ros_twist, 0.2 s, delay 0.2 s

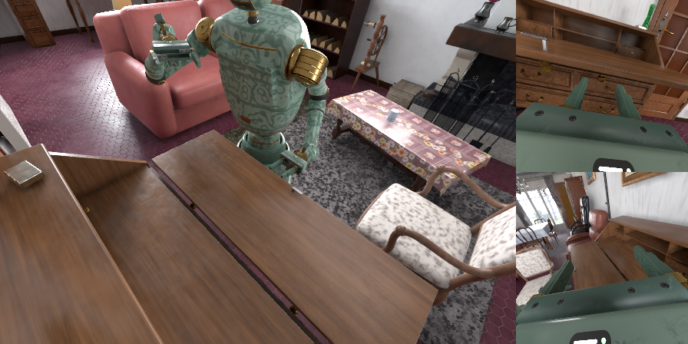R 463 -46 1106, 43 90 -10, 90 -43 5, 110. L 317 280 743, 99 -13 4, -13 -99 -1, 50. Camera 922 607 1406, -58 -41 -70, -62 78 6

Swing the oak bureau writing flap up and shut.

right_twist: {linear: {x: 0.000, y: 0.000, z: 0.000}, angular: {x: 0.00, y: 0.00, z: 0.00}}
right_gripper: {position: 0.110}
left_twist: {linear: {x: 0.000, y: 0.000, z: 0.000}, angular: {x: 0.00, y: 0.00, z: 0.00}}
left_gripper: {position: 0.050}
